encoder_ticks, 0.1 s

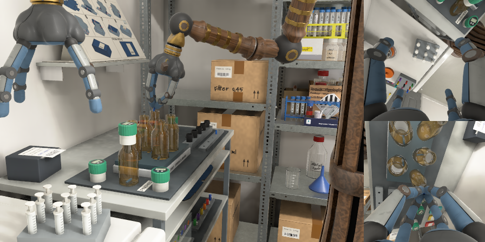R joints 62 28 -99 113 21 -89 66, 589 -84 199, 29 12 -95, 90 -36 23, 4, tips 0 -12 179, 11 0 179, 0 11 179, -13 -1 179. L joints 94 58 -102 121 57 -97 118, 476 452 291, 0 0 -100, -1 -100 0, 195, tips 0 110 179, 110 0 179, 0 -110 179, -110 0 179. Torso joints 672. Base. Camera -71 910 398, 48 -85 -22, -87 -49 1
2753,2371,916,3332,2291,1035,2804,4,0,-12,179,11,0,179,0,11,179,-13,-1,179,3118,2706,890,3430,2692,939,3391,195,0,110,179,110,0,179,0,-110,179,-110,0,179,672,0,0,2048

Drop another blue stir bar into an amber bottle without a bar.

2758,2368,909,3324,2287,1044,2802,6,0,-13,178,11,0,179,0,12,179,-13,-1,179,3118,2706,889,3430,2692,939,3391,195,0,110,179,110,0,179,0,-110,179,-110,0,179,672,0,0,2048
